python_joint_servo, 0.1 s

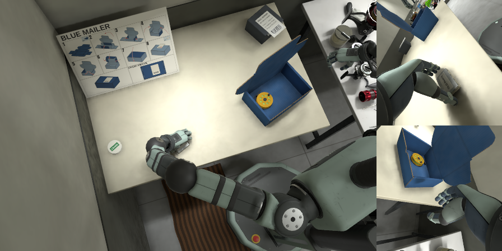R joints 157 41 -36 122 -22 -13 -85, 381 -362 144, -1 0 -100, 77 64 -1, 33, tips 12 17 104, 18 62 105, 3 62 105, -11 63 102. L joints 109 38 2 81 -25 -39 -105, 466 311 20, 1 0 -100, -12 99 0, 79, tips 13 7 104, 18 -86 105, 3 -86 105, -11 -87 102. Torso joints 758. Base. Camera 195 436 1291, 24 -14 -96, -53 -85 -1
right.servo_j([2.746, 0.712, -0.622, 2.130, -0.381, -0.235, -1.480])
right.gripper.move(0.033)
right.move_thumb(0.012, 0.017, 0.104)
right.move_index(0.018, 0.062, 0.105)
right.move_middle(0.003, 0.062, 0.105)
right.move_ring(-0.011, 0.063, 0.102)
left.servo_j([1.894, 0.670, 0.033, 1.421, -0.435, -0.676, -1.828])
left.gripper.move(0.079)
left.move_thumb(0.013, 0.007, 0.104)
left.move_index(0.018, -0.086, 0.105)
left.move_middle(0.003, -0.086, 0.105)
left.move_ring(-0.011, -0.087, 0.102)
torso.move(0.758)
base.move(0.000, 0.000, 0.000)

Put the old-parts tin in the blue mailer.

right.move_thumb(0.013, 0.017, 0.104)
left.servo_j([1.874, 0.669, 0.040, 1.410, -0.439, -0.671, -1.829])
left.move_thumb(0.013, 0.006, 0.105)
left.move_index(0.018, -0.086, 0.106)
left.move_middle(0.003, -0.085, 0.105)
